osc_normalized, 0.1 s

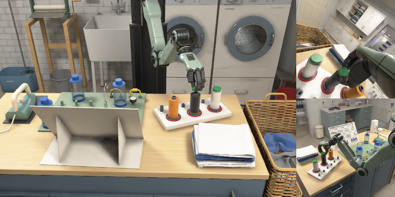R 672 189 1040, 20 5 -98, 95 25 21, 34, tips 20 29 149, 30 82 150, 8 82 150, -13 52 67. Camera 1926 -94 1725, -86 3 -51, 5 100 -2

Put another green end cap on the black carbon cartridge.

[0.000, -0.002, -0.006, 0.000, 0.000, 0.000, 0.67, 0.000, 0.000, 0.000, 0.000, 0.000, 0.000, 0.000, 0.000, 0.000, 0.000, 0.000, 0.000]
